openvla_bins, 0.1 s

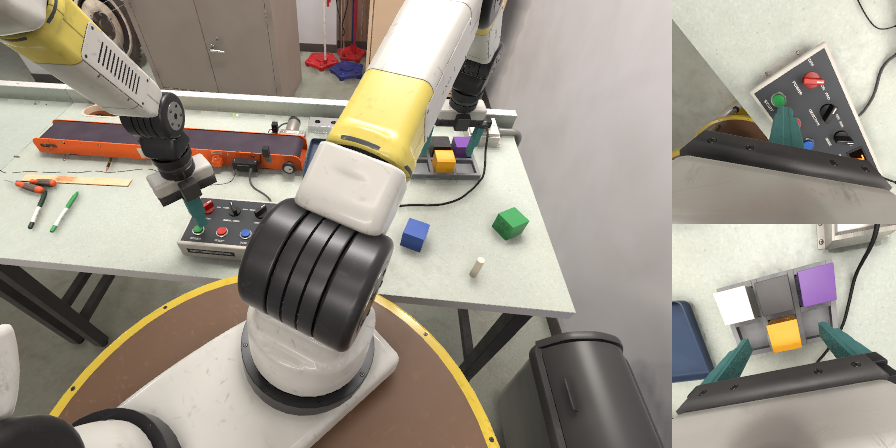R 300 -200 951, 0 58 81, 100 2 -1, 110. L -296 -10 770, 0 64 77, 78 -48 40, 0. Camera 677, 0 -64 -77

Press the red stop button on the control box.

128 120 118 128 128 128 255 136 130 129 128 128 128 0
